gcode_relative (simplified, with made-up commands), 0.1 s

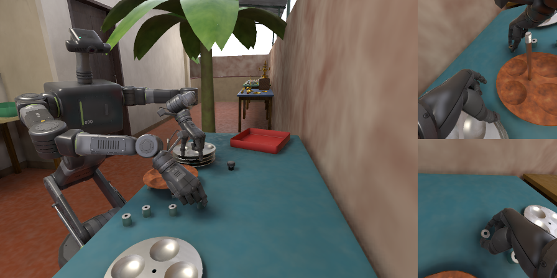R 764 -57 28, 11 40 -91, 97 -26 0, 11, tips 15 30 124, 16 67 125, 6 45 63, -10 43 56, -22 42 51. L 595 109 82, 0 -12 -99, -100 3 0, 57, tips 15 2 125, 15 -95 126, 6 -44 74, -10 -40 66, -21 -39 59. Base. Camera 1149 -514 407, -57 76 -30, 81 59 -3

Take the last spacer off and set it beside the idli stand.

T1 G91 G1 X-4.3 Y-5.2 Z11.0 A-0.5 B0.1 C0.6 S15.4
T1 M100 (thumb) 0.0 -7.3 0.0
T1 M100 (index) 0.0 6.6 0.0
T1 M100 (middle) 0.0 0.0 1.1
T1 M100 (ring) 0.2 -1.3 1.3
T2 G91 G1 X-0.2 Y-0.1 Z-1.9 A0.0 B0.0 C0.0 S56.3
